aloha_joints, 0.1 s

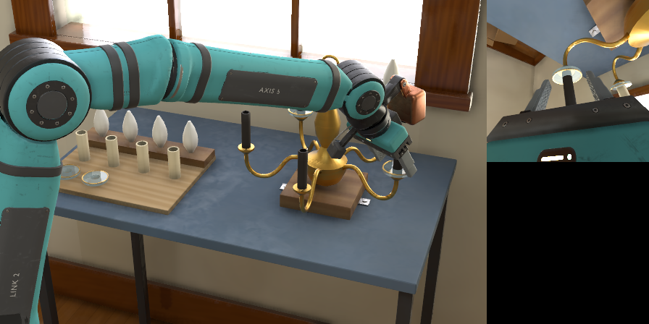R joints 43 11 96 8 40 -14, 674 -545 142, 46 -30 -84, 55 83 0, 68. Base. Camera -699 -711 912, 82 28 -49, 32 -95 -1
[0.753, 0.194, 1.683, 0.148, 0.692, -0.252, 0.62, 0.000, 0.000, 0.000]

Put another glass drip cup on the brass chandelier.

[0.753, 0.126, 1.693, 0.176, 0.758, -0.309, 0.62, 0.000, 0.000, 0.000]
